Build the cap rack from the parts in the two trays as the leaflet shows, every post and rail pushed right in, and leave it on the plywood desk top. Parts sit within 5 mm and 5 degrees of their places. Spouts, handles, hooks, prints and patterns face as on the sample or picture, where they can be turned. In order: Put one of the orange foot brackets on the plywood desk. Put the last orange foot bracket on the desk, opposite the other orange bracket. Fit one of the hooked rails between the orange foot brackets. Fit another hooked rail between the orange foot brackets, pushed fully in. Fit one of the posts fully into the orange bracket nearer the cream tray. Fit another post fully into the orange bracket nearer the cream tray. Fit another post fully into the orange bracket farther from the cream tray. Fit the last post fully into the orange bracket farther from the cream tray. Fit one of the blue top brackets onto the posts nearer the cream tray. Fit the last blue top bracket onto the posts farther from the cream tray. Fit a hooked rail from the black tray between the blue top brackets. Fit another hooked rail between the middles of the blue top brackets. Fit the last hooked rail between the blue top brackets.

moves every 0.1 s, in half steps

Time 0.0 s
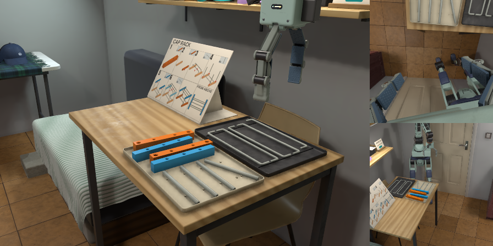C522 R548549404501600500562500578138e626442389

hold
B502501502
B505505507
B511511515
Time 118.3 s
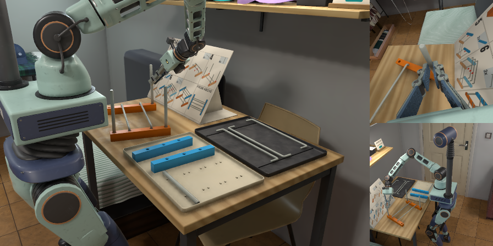C522 R469593597441566546562501578011e502494495

R501516498
hold
hold
R500500500500500500500
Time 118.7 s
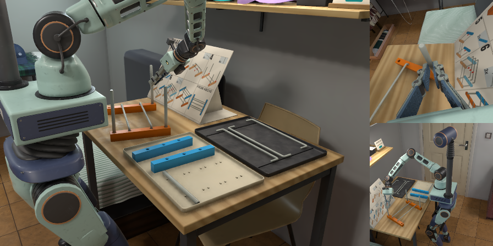C522 R470594596441566546562501578011e502494495

hold
hold
hold
R499500502500500500513
hold
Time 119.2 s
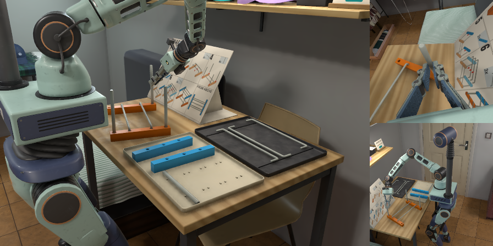C522 R470594596441566546562501578011e502494495

hold
hold
hold
R501476498498500499500
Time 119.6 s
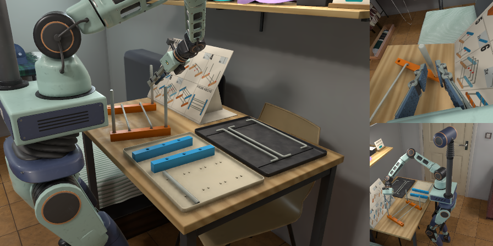C522 R469594597441566546562501578024e502494495

R501446498
R498418499
R497408501
R493414507502500501500
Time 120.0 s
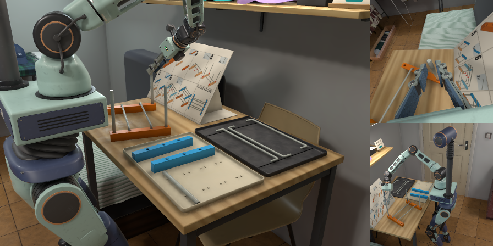C522 R469579596441567546562501578024e498484492

R485436511
R489466509
R495488504
hold
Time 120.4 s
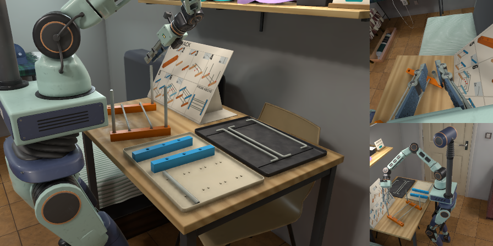C522 R467570598441566546562501578024e495479491

hold
R499504502500500500476
R501506503
R499512502
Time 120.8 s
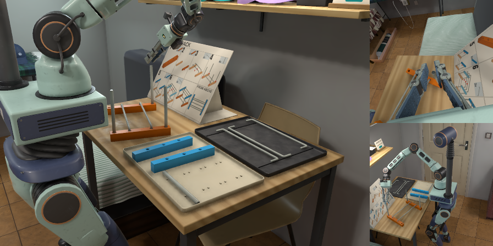C522 R467570598441566546562501578014e495479491

R499518502
R500522500
R500522500
R502528497498500499500
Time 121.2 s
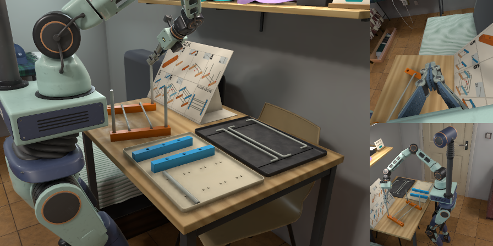C522 R467573598441566546562501578000e496481492

R504534498497500498500
R504536498495500497500
R501534498
R501528498
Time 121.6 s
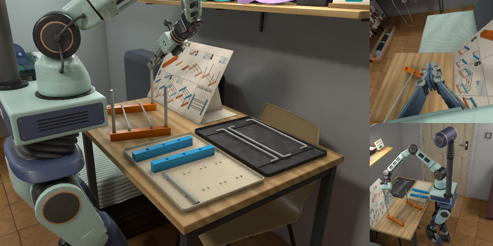C522 R467577598441566546562501578000e497483493

hold
hold
hold
R500508500498500499500
R500494500
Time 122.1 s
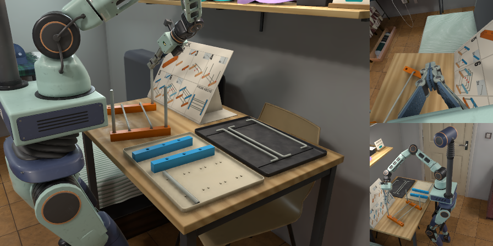C522 R467577598441566546562501578000e497483493

R499474502500500500500
R499460502
R500472500
R500490500
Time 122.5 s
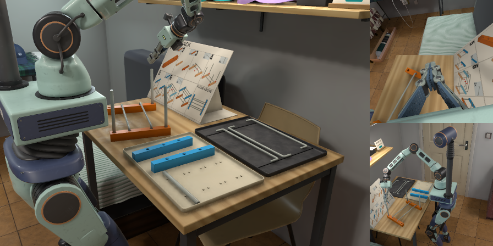C522 R467571598441566546562501578000e495480491

hold
hold
R519506476491510506524
R539514454482522512500
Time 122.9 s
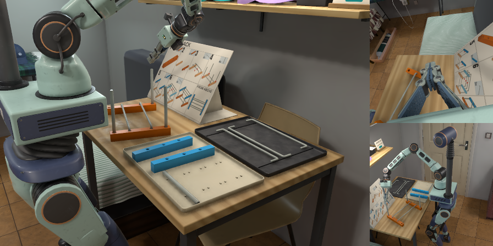C522 R469572597441567546564504577000e495479490

R557518432475534519500
R566522419470540523500
R569524411468542524500
R571526408467544526500
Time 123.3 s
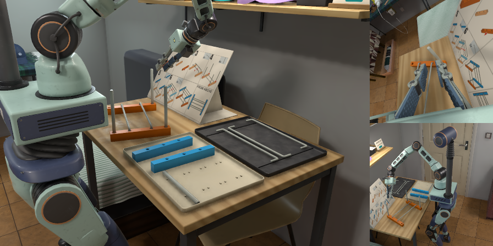C522 R482576580444567548580529553024e496476481

R571526405465546527500
R569528404463546528500
R563526402465546529500
R560526400466548528500
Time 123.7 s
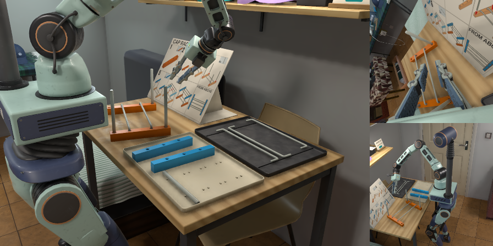C522 R497582560447569549582555512024e496474472

R553526398466548528500
R548528399468546529500
R543528399468548529500
R540528394467550530500
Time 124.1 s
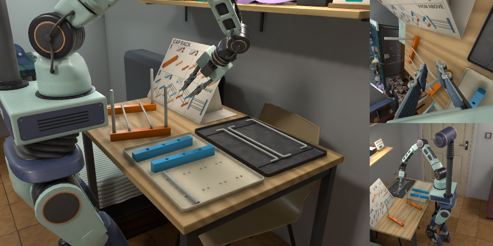C522 R508588537450570551565569469024e496473465

R530526394467548530500
R524528392469548530500
R518528390469550530500
R513526390469548530500
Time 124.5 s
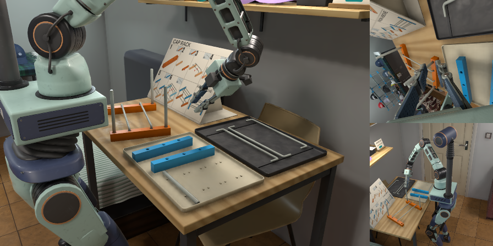C522 R513593514453571553530569434024e496473458

R504526389469548530500
R499528385471550531500
R494526386473550532500
R488526387473548532500
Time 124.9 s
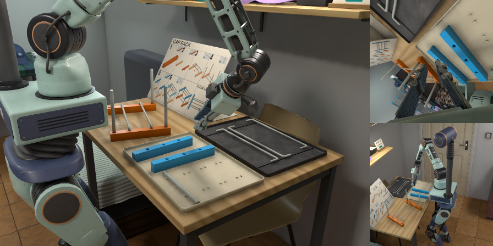C522 R514599490457572555487555418024e496475451

R482528385471548531500
R479526386474548531500
R477526386474548531500
R474526390477546530500
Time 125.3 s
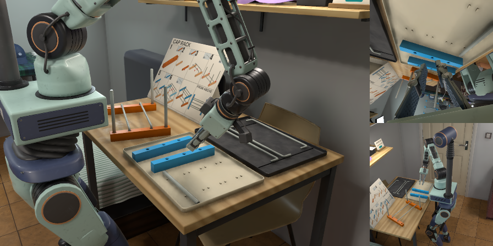C522 R509605465460573556446531422024e496477444

R473524391477546530500
R473524396478544528500
R475520410480538525500
R482516431486530520500
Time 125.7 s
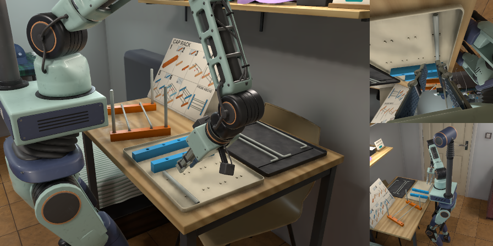C522 R504610443463573557419505441024e497483436

R489510463492516512500
hold
R500500500
hold
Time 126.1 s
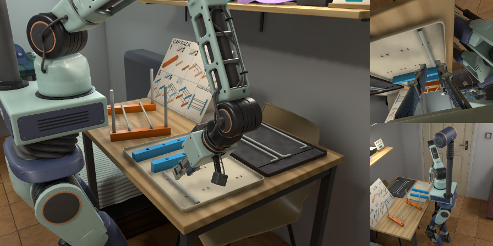C522 R502611438464574557415499447024e498485434

R500502500
R501518503
R501534503
R500540500
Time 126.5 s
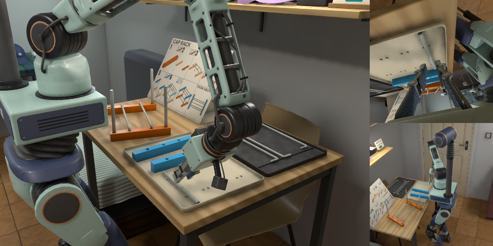C522 R502615438464574557415499447024e499487434

R500538500498500499500
R500528500
R500518500e509516504
R501510498
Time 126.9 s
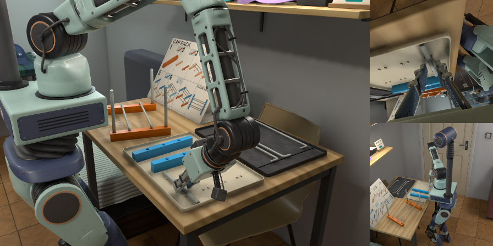C522 R502621438464574557415499447024e501492433

hold
hold
hold
R500500500500500500476
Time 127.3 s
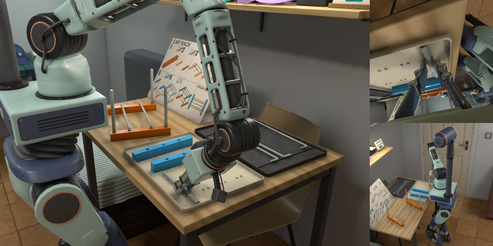C522 R502621438464574557415499447024e502492433

hold
hold
hold
hold
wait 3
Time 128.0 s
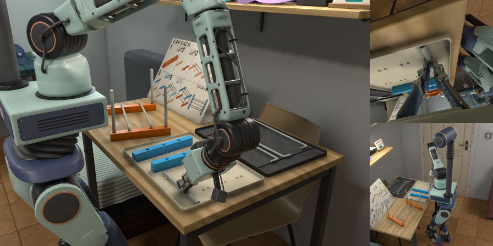C522 R502621438464574557415499447011e502492433

R500486500
R500470500
R499456502501498498500
R500448507502494497500
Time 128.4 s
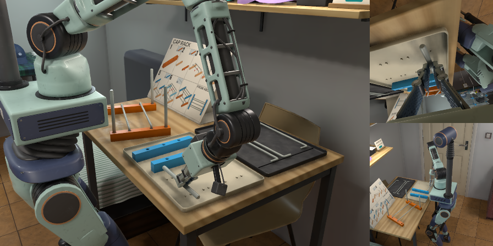C522 R502616438464574557415500447011e500488434

R500446517506486492500
R499450529510476485500
R495454545517466475500
R493456559522458469500
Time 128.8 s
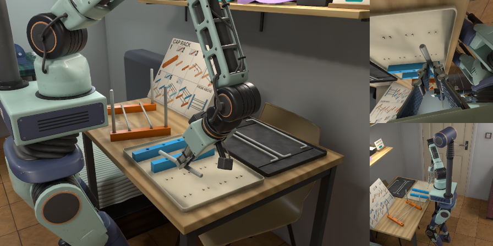C522 R502605444464574556426514434011e494478438

R490456571524450465500
R489456580524448465500
R482458585524448465500
R476460591526448467500
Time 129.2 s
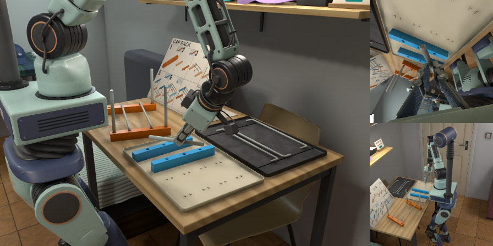C522 R499596461462575555463542417011e487467443

R472462597524448468500
R469464600523450470500
R463466606523452470500
R458470610524452473500
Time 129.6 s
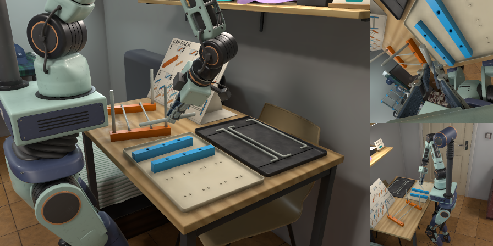C522 R492588482459575553507560420011e478458450

R455474607523454474500
R457476604522458476500
R456478606522458479500
R455482607522458479500
